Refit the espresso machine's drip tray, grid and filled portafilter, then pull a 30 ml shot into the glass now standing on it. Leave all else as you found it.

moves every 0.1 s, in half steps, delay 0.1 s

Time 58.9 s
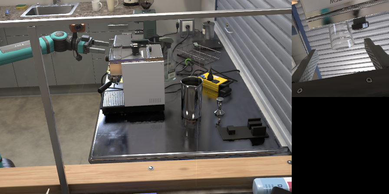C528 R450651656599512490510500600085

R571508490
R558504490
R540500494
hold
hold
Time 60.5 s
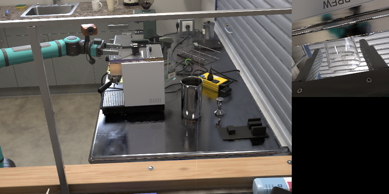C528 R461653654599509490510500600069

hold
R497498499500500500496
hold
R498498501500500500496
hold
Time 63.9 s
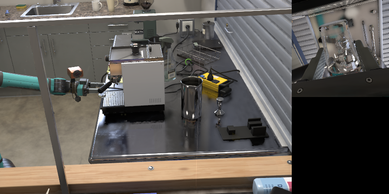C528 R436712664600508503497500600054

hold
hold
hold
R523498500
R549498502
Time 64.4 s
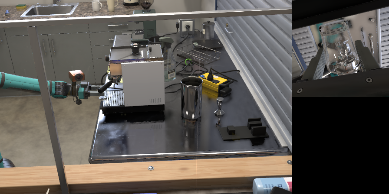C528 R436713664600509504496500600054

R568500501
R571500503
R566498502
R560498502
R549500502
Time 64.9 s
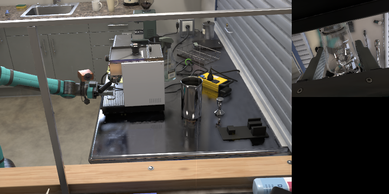C528 R450713665599509504496500600054

R538502499
R521502499
R510500499502500499526
R502498499
hold
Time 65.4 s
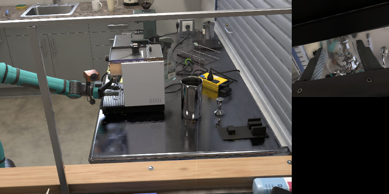C528 R455714665600509504496500600079

hold
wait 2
R463496498
R428492495
R399484495499504504500
R396476494497508510500
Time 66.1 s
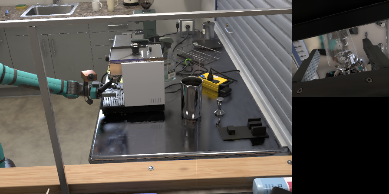C528 R447713665600509504496499600080

R416464496497516522500
R437454495497520533500
R452446491496520544460
R464440487498516554460
R470436481500512559460
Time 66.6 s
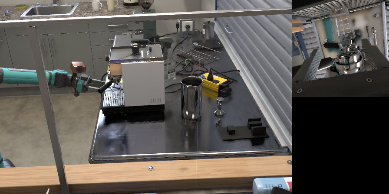C528 R434705663595529492508502600055

R477434476502506565460
R482432472502502567461
R487430469504496573500
R490426465506492578500
R494424464508486584500
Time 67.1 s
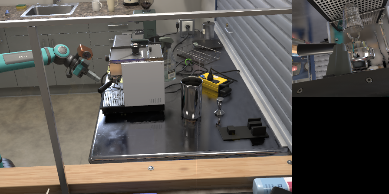C528 R431692657572568490508505600000

R497420461511480587500
R498430469513478574500
R499452479511484549500
R497474491
hold
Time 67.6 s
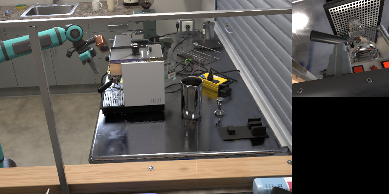C528 R432681652537593502496500600000

hold
hold
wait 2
R520484514499500496500
R540470530500500494500
R556462540499500492500
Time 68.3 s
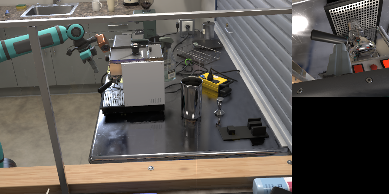C528 R433679653537593502496500600000

R560464538499500492500
R554474526500500494500
R543484515
R529492505
R510498499
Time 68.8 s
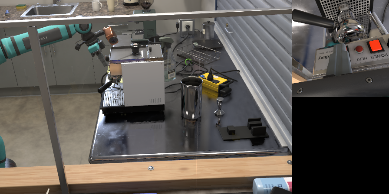C528 R444674658540592502496500600000

R476502492
R445512483501500502500
R422526466500500506500
R422538453501500508500
R443534458501500508500
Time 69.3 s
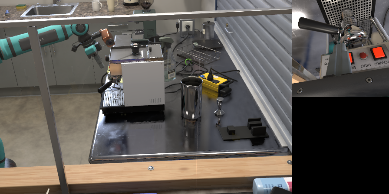C528 R435677655538592502496500600000

hold
hold
hold
R497498499
hold
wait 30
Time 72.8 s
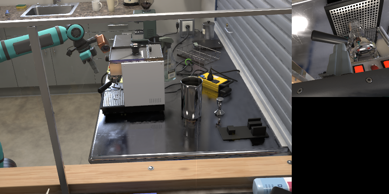C528 R431680651536593502496500600000

hold
hold
hold
hold
hold
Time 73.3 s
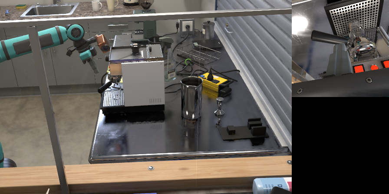C528 R431680651536593502496500600000

hold
hold
hold
hold
hold
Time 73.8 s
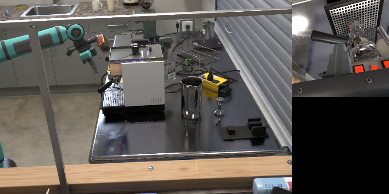C528 R431680651536593502496500600000

hold
hold
hold
hold
hold
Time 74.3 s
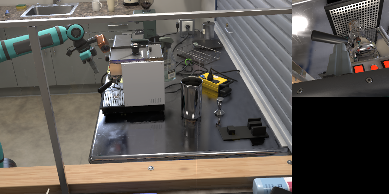C528 R431680651536593502496500600000

hold
hold
hold
hold
hold
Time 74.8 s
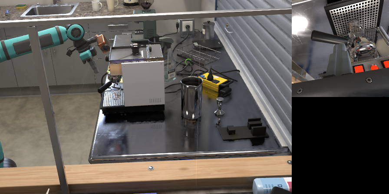C528 R431680651536593502496500600000

hold
hold
hold
hold
hold
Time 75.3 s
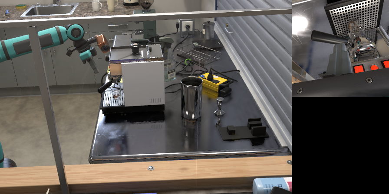C528 R431680651536593502496500600000

hold
hold
hold
hold
hold
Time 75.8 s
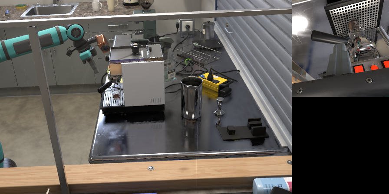C528 R431680651536593502496500600000

hold
hold
hold
hold
hold
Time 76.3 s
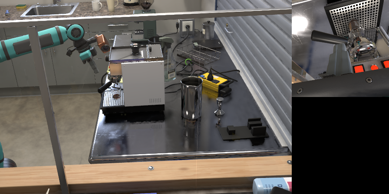C528 R431680651536593502496500600000

hold
hold
hold
hold
hold
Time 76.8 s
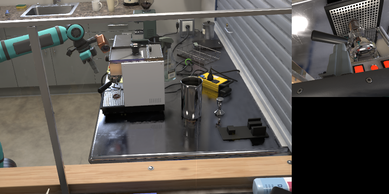C528 R431680651536593502496500600000

hold
hold
hold
hold
hold
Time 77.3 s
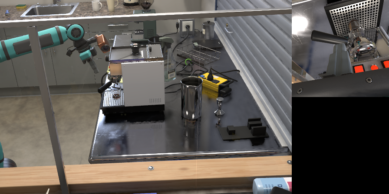C528 R431680651536593502496500600000

hold
hold
hold
hold
hold
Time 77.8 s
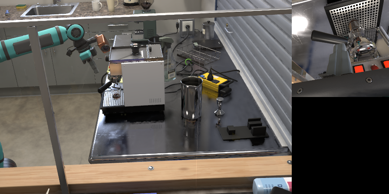C528 R431680651536593502496500600000

hold
hold
hold
hold
hold
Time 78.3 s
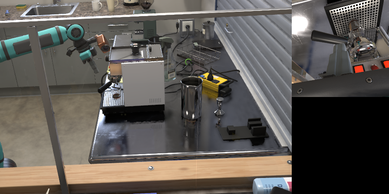C528 R431680651536593502496500600000

hold
hold
hold
hold
hold
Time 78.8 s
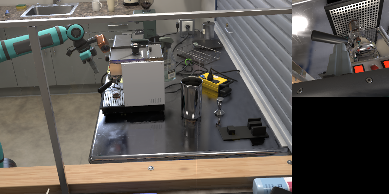C528 R431680651536593502496500600000

hold
hold
hold
hold
hold
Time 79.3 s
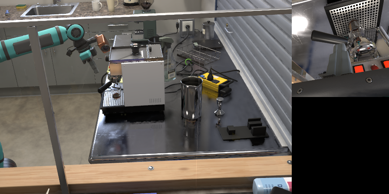C528 R431680651536593502496500600000

hold
hold
hold
hold
hold
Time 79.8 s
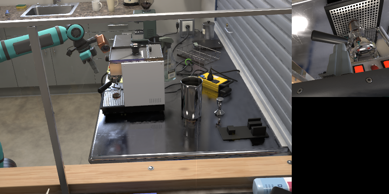C528 R431680651536593502496500600000

hold
hold
hold
hold
hold
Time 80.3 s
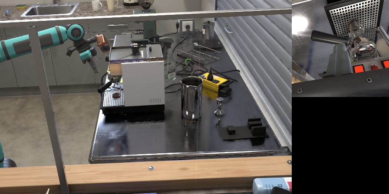C528 R431680651536593502496500600000

hold
hold
hold
hold
hold
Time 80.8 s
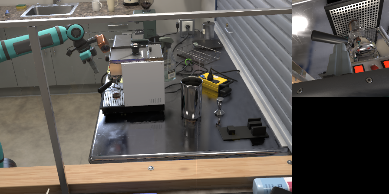C528 R431680651536593502496500600000

hold
hold
hold
hold
hold
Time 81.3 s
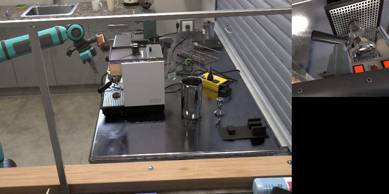C528 R431680651536593502496500600000

hold
hold
hold
hold
hold
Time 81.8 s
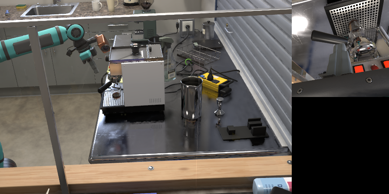C528 R431680651536593502496500600000

hold
hold
hold
hold
hold
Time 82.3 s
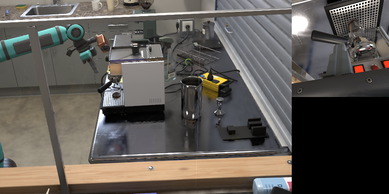C528 R431680651536593502496500600000

hold
hold
hold
hold
hold
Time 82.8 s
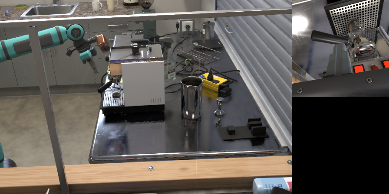C528 R431680651536593502496500600000

hold
hold
hold
hold
hold
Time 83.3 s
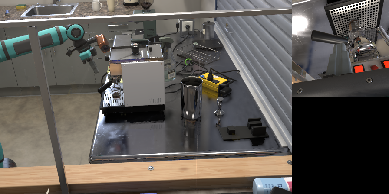C528 R431680651536593502496500600000

hold
hold
hold
hold
hold
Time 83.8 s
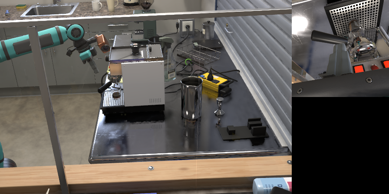C528 R431680651536593502496500600000

hold
hold
hold
hold
hold
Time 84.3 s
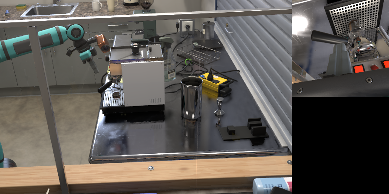C528 R431680651536593502496500600000

hold
hold
hold
hold
hold
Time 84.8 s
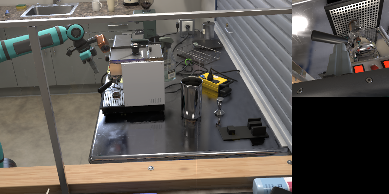C528 R431680651536593502496500600000

hold
hold
hold
hold
hold
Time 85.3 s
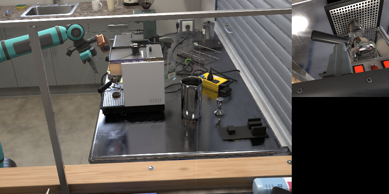C528 R431680651536593502496500600000

hold
hold
hold
hold
hold
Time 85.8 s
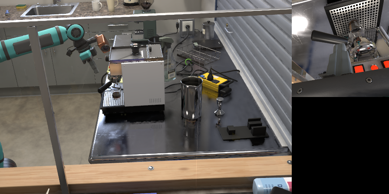C528 R431680651536593502496500600000

hold
hold
hold
hold
hold
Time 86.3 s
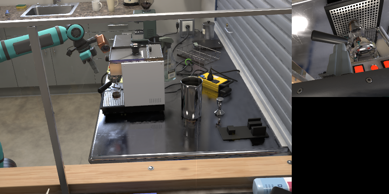C528 R431680651536593502496500600000

hold
hold
hold
hold
hold
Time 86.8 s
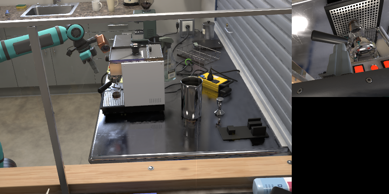C528 R431680651536593502496500600000

hold
hold
hold
hold
hold
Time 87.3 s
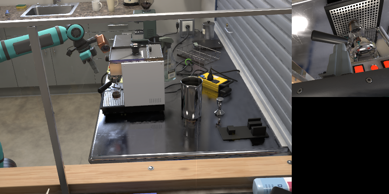C528 R431680651536593502496500600000

hold
R529490524501500496500
R560482545499500490500
R579482549499500490500
R574488536
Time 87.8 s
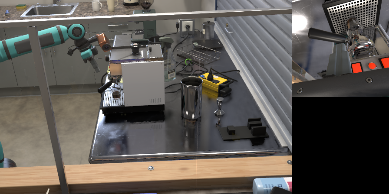C528 R436679655538592502496500600000

R548492515501500496500
R518494504501500497540
R472496499501500497540
R431496497501500497540
R399496495501500497538
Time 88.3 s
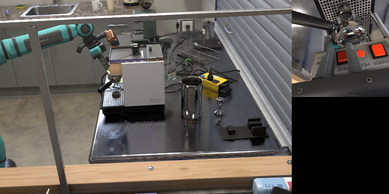C528 R442678659541591502496500600043

R384494494
R379496494
R388498495499500498500
R416498496
R450498496
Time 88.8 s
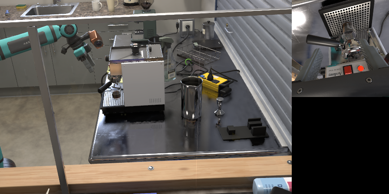C528 R421678658542591502496500600070

hold
hold
hold
hold
hold
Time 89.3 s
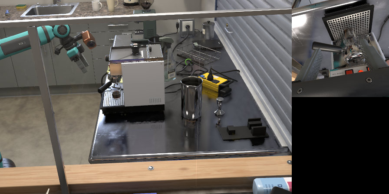C528 R417678657542591502496500600070

hold
hold
hold
hold
hold
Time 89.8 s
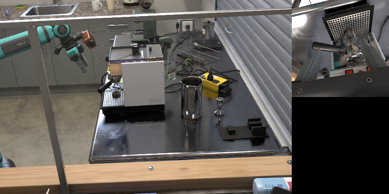C528 R417678657542591502496500600070

hold
hold
hold
hold
hold
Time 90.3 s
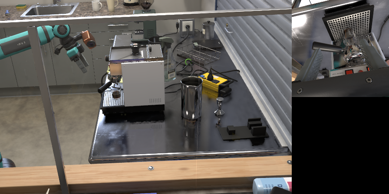C528 R417678657542591502496500600070

hold
hold
hold
hold
hold
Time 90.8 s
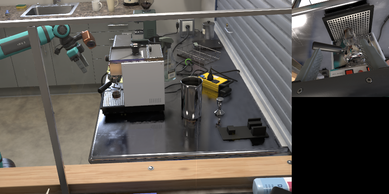C528 R417678657542591502496500600070

done
